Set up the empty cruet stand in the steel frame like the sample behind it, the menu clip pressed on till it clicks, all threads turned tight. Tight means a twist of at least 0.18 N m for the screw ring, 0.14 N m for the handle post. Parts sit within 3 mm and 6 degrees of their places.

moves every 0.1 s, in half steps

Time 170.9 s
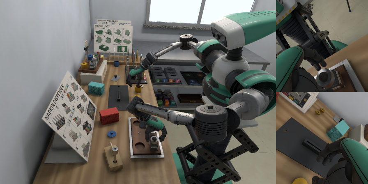C532 R503658522499600499400499492030t515524624i524569626m506569625r490540566l478539559e593595578 L532667406502600498403501475048t516485625i524422625m507422625r490459560l479461554e564592353

L500498500500388500500
L498498500500388500500r500500504l500500503e566498435
L500498498502388500500
L500498498502388500500r500500502l500500502e582494438
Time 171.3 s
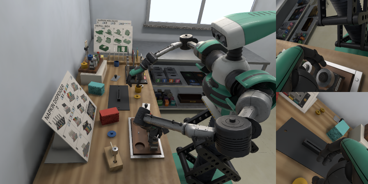C532 R503658522499600499400499492030t515524624i524569626m506569625r490540566l478539559e593596578 L532667406503600499450501413048t515485625i524422625m507422625r490460565l479461558e577592340

L502498498502390500500r500500501
L502498498500392500500
L500502498500394500500e574488464
L498502500500406502500
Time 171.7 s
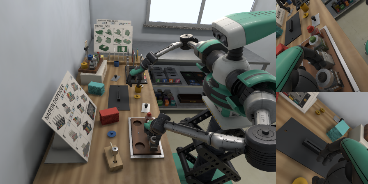C532 R503658522499600499400499492030t515524624i524569626m506569625r490540566l478539559e593595578 L532666405503600501524500403048t515485625i524422625m507422625r490460566l479461560e593590331

L498500502500418502500m499499501
L500498502500426500500e538512485
L502498502500426500500e533530487
L502500502500424500500e521538493
